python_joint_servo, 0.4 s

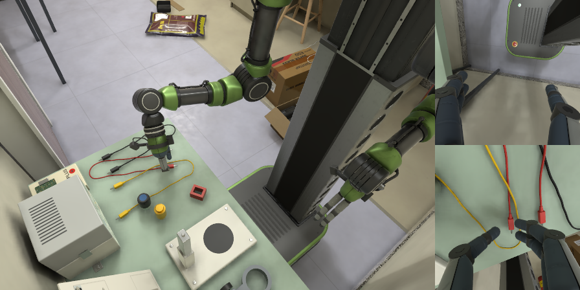R joints 12 -6 108 40 -97 112, 422 -223 50, -11 3 -99, -42 -91 2, 24, tips 0 -21 146, 12 20 147, -12 20 147. L joints 1 -58 141 0 -111 -1, 93 220 67, 20 0 -98, -98 0 -20, 126, tips 0 75 145, 12 -74 147, -12 -74 147. Torso joints 630. Base. Camera 624 283 873, -38 -46 -81, -81 59 4
right.servo_j([0.213, -0.096, 1.887, 0.690, -1.685, 1.953])
right.gripper.move(0.024)
right.move_thumb(0.000, -0.021, 0.146)
right.move_index(0.012, 0.020, 0.147)
right.move_middle(-0.012, 0.020, 0.147)
left.servo_j([0.016, -1.008, 2.455, -0.003, -1.945, -0.016])
left.gripper.move(0.126)
left.move_thumb(0.000, 0.075, 0.145)
left.move_index(0.012, -0.074, 0.147)
left.move_middle(-0.012, -0.074, 0.147)
torso.move(0.630)
base.move(0.000, 0.000, 0.000)

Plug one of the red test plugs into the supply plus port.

right.servo_j([0.225, -0.122, 1.887, 0.687, -1.674, 1.928])
right.move_index(0.012, 0.020, 0.146)
